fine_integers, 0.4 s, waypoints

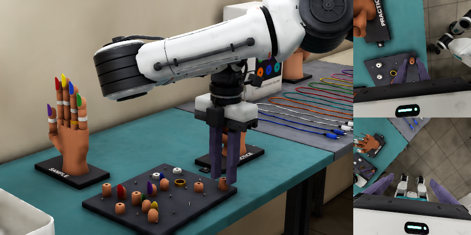R 370 45 348, 0 0 -100, -1 -100 0, 128. L 278 379 48, 0 0 -100, -61 -79 0, 30. Camera -824 390 553, 94 8 -32, 8 -100 0
37032,4467,34806,-31399,116,-30,12800,27760,37939,4783,29709,-10181,-67,2953

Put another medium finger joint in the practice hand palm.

37028,4470,34809,-31399,115,-29,12800,27744,37883,3399,29714,-10175,-28,2953
